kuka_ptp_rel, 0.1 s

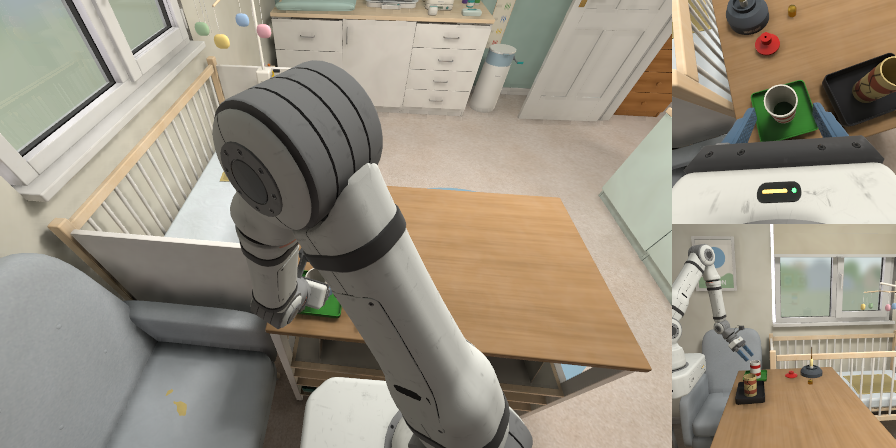R joints -56 31 140 -98 39 -14, 388 242 126, 64 -17 -75, -25 -97 0, 82. Torso joints 578. Base. Head 4 49. Camera 1 156 787, 66 5 -75, 8 -100 0

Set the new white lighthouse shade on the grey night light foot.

PTP_REL {A1 0.03, A2 0.35, A3 0.15, A4 -1.31, A5 0.04, A6 0.69}
